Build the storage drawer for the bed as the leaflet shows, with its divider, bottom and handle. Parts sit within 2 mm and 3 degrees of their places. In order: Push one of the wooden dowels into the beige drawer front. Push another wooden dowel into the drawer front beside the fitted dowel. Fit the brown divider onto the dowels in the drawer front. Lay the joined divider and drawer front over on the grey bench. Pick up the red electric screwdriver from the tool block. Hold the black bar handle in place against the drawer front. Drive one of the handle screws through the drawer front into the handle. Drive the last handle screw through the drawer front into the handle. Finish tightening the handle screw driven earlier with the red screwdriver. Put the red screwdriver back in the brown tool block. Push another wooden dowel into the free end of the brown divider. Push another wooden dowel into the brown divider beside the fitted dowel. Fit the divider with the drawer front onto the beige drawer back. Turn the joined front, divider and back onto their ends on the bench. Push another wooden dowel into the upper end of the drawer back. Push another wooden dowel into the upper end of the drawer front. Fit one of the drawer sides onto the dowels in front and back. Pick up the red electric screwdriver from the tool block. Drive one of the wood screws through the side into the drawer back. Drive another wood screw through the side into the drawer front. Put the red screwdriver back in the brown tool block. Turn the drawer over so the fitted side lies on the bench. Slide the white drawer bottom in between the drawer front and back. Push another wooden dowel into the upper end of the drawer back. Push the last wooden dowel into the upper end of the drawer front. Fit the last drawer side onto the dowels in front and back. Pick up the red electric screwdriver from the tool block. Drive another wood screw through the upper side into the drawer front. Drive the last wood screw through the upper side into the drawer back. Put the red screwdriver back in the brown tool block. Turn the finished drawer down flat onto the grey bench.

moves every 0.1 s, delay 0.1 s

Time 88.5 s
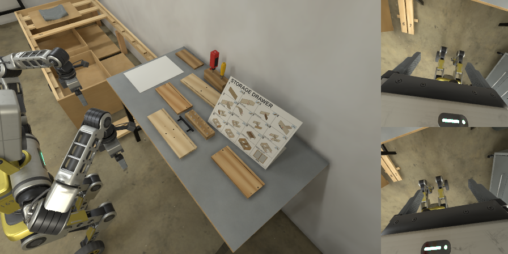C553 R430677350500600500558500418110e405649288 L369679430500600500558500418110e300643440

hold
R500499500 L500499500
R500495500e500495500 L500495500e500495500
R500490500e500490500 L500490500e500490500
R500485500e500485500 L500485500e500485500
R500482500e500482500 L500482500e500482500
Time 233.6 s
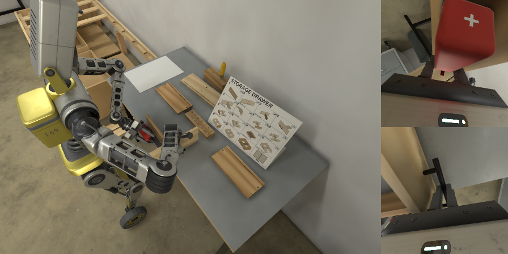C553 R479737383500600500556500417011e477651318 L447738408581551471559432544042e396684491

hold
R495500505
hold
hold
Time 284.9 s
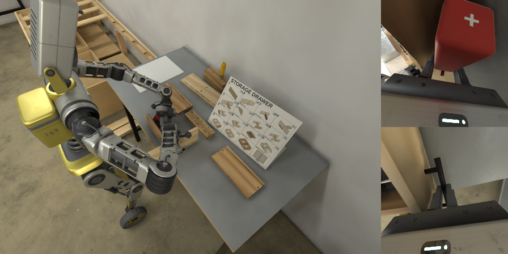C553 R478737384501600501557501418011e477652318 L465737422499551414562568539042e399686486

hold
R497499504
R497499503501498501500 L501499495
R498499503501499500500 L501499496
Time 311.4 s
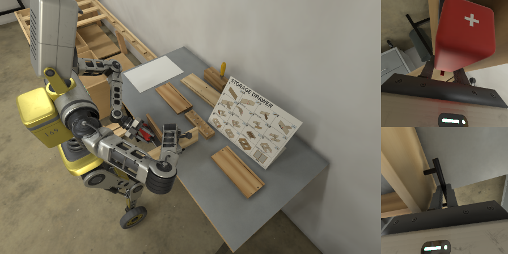C553 R477737384499600501552501414011e477652318 L447738409580551468560432543042e390688494

hold
hold
hold
hold
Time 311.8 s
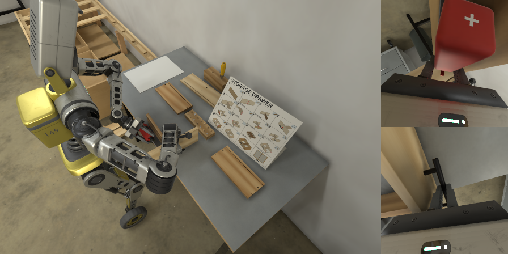C553 R477737384499600501552501414011e477652318 L447738409580551468561433543042e390688494

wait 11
L504498493
hold
hold
hold
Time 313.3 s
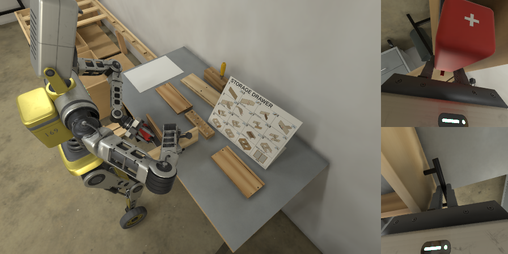C553 R477737384499600501552501414011e477652318 L447738409579551468561433543042e390688494

hold
hold
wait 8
L504498492
L503498492
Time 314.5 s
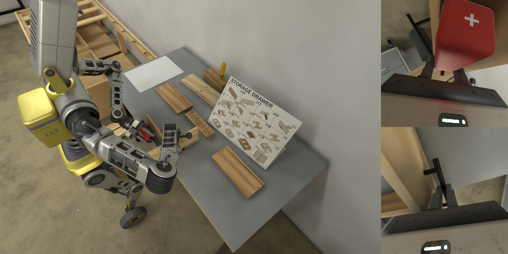C553 R477737384499600501552501414011e477652318 L447738409579551468561433543042e390688494

hold
hold
hold
hold
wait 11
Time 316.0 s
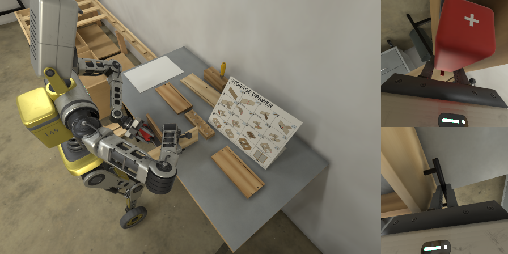C553 R477737384499600501552501415011e477652318 L447738409580551468560433543042e390688494

hold
R496501505502502501500
R497500505 L503498493501502498500
R497500504501501501500 L503498494
R498500503501500501500 L502498496
R498500502501500501500 L501498497501501499500
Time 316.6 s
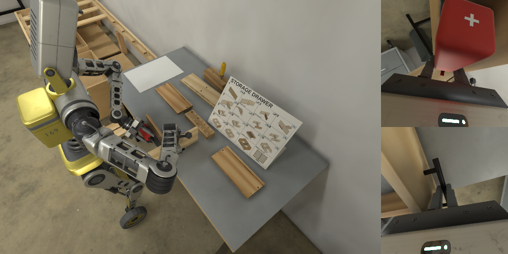C553 R478737384500600500553500415011e477652318 L447738409580551468560433543042e390688494

R499500501501499500500 L500498498
R499500500500499500500 L500499499
R500500500499499500500 L500499501
L499499501
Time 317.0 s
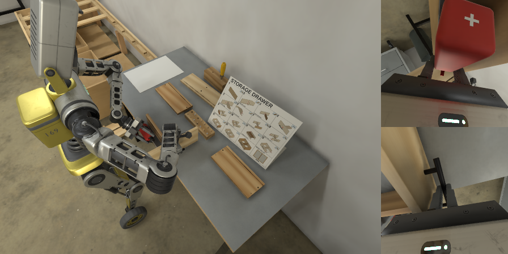C553 R477737384500600500555500416011e477652318 L447738409580551468560432542042e390688494

L499499501501500500500
L499499501
hold
hold
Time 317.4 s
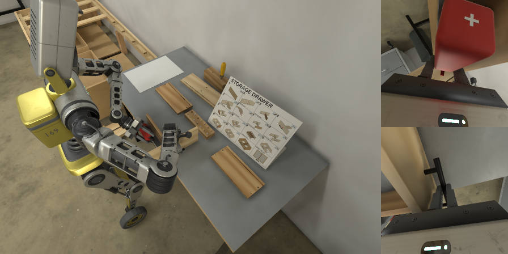C553 R477737384500600500555500417011e477652318 L447738409580551469560432542042e390688494

hold
L499499501
L498499503
L497500504
L496500505e498497504
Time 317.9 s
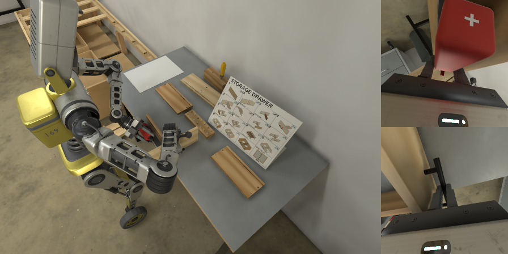C553 R477737384500600500555500417011e477652318 L446738410580551469560432542042e389688495

L496500505e498497504
L498499504e498498503
Le499499501
hold
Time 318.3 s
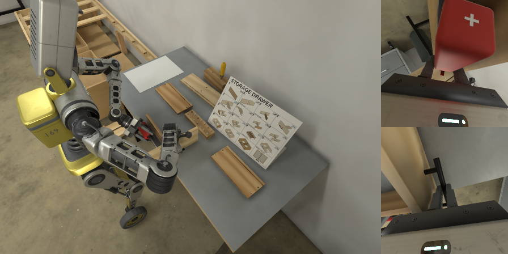C553 R477737384500600500555500417011e477652318 L445738411580551469560432542042e388687496

hold
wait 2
L498496503
L496490506
L492481512499501500500
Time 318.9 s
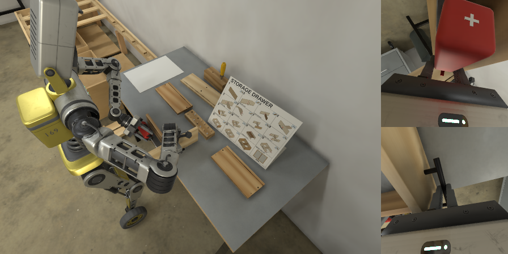C553 R477737384500600500555500417011e477652318 L444736413580551468560432542042e388686497

L488473517497503500500
L483466524494507500500e474465535
L479461528492511499500e460455541
L476459532490513499500
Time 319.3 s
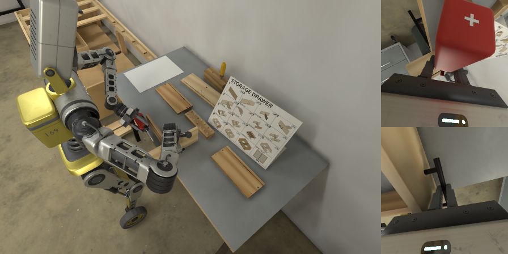C553 R477737384500600500555500417011e477652318 L437722422576548457564435541042e376672511

L474459533488514500500e431453532
Re501497501 L472460533488514500500e425457521
L469461533489514500500
L465463533490513500500
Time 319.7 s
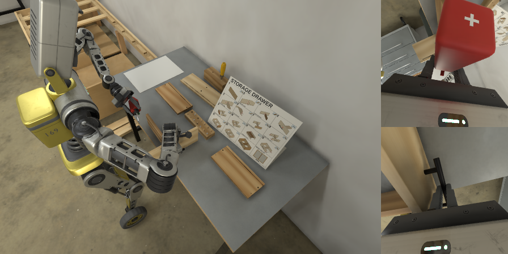C553 R477737384500600500555500417011e477651319 L425705436566539435572442538042e345655520

L461464533491512500500
L458466532493509500500
L456467531494507500500
L455470532
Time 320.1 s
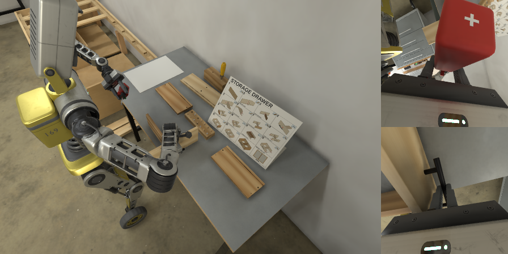C553 R477737384500600500555500417011e477651319 L408690449556531423577446534042e312650511

L455473535
L458476539502498500500
L463479545505494500500
L473483552508490500500
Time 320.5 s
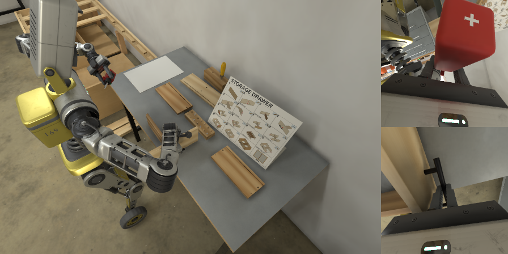C553 R477737384500600500555500417011e478651319 L390680466559533426575444535042e288652490

L483487559511487500500
R500500500 L494491564513484501500
L502495567514483501500
L510498566514483500500
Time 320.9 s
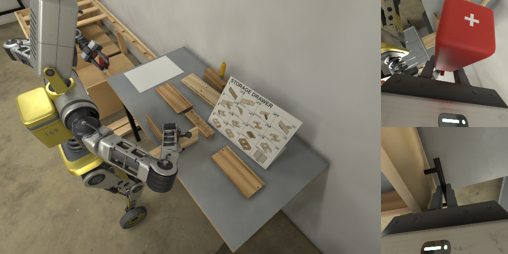C553 R477737384500600500555500417011e478651319 L386676488570543443569439539042e284652484

L514501561513484500500
L513502547510487500500
L510502531506492500500
L506501516503496500500
